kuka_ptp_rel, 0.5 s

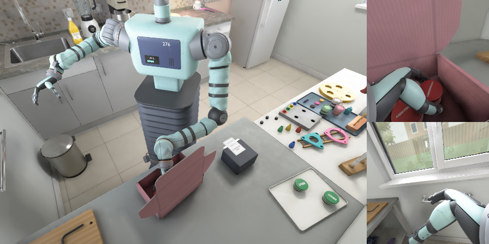R joints -49 50 37 125 77 -35 76, 290 -496 239, 63 53 -57, 61 -79 -6, 81, tips 13 -10 103, 18 89 104, 3 90 105. L joints 22 15 -43 85 1 -85 151, 510 114 22, 53 -31 -79, -51 -86 0, 56, tips 13 -5 105, 18 -74 105, 4 -74 105. Torso joints 379. Base. Camera 797 287 775, -68 -17 -71, -24 97 0

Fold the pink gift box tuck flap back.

R: PTP_REL {A1 9.49, A2 6.57, A3 -5.15, A4 5.18, A5 -6.58, A6 -8.58, A7 11.58}
R: GRIP(50.7)
R: SET_thumb({thumb_x 0.2, thumb_y 18.9, thumb_z 1.2})
R: SET_index({index_x -0.1, index_y -19.5, index_z 1.3})
R: SET_middle({middle_x 0.1, middle_y -19.9, middle_z 0.0})
L: PTP_REL {A1 -0.34, A2 0.11, A3 3.21, A4 8.40, A5 4.67, A6 -7.94, A7 -3.21}
L: GRIP(56.3)
